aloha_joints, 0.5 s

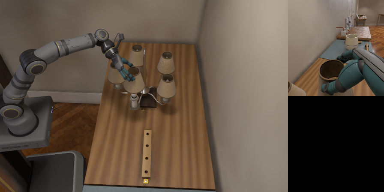R joints -10 31 19 68 111 -79 -26, 627 50 348, 75 -12 -65, -16 -99 0, 62, tips 13 5 105, 17 80 107, 3 79 105. Torso joints 495. Base. Camera 563 -802 1165, 9 65 -76, 99 -13 1
[-0.168, 0.535, 0.338, 1.183, 1.935, -1.386, -0.452, 0.76, 0.013, 0.005, 0.105, 0.017, 0.080, 0.107, 0.003, 0.079, 0.105, 0.495, 0.000, 0.000, 0.000]

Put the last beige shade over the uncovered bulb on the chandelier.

[-0.172, 0.567, 0.318, 1.345, 1.884, -1.306, -0.273, 0.58, 0.013, 0.012, 0.105, 0.017, 0.080, 0.107, 0.004, 0.072, 0.105, 0.495, 0.000, 0.000, 0.000]
